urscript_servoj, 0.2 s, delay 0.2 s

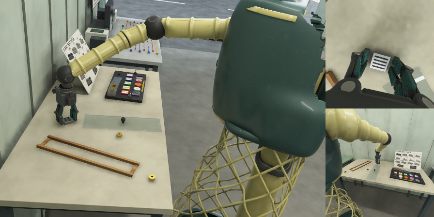R joints 83 -7 61 54 -79 -63 -100, 825 223 24, 0 0 -100, -35 -94 0, 61. Torso joints 844. Base. Camera -65 1193 835, 33 -81 -48, -89 -44 13
servoj([1.4449, -0.1145, 1.0574, 0.9457, -1.3742, -1.0930, -1.7404])
rq_move(117)
set_torso([0.844])
set_base([0.000, 0.000, 0.0000])

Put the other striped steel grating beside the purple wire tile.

servoj([1.4451, -0.1133, 1.0570, 0.9464, -1.3738, -1.0925, -1.7412])
rq_move(183)
set_base([0.000, 0.000, -0.0002])
